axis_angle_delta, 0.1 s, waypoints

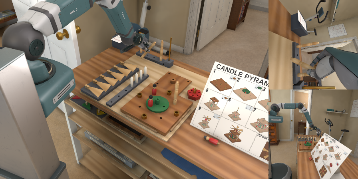R 774 -135 124, 39 -46 -80, 90 36 23, 5, tips 16 32 124, 16 58 125, 7 45 63. Base. Camera -418 -545 843, 72 30 -63, 38 -92 -1

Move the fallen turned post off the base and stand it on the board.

position: 0.2 0.0 0.5; rotation: -0.85 -0.10 0.52 11.5; gripper: 0.0; thumb: 0.0 0.7 -0.2; index: 0.1 -0.7 -0.2; middle: 0.0 0.0 0.0
base: 0.0 0.0 0.0
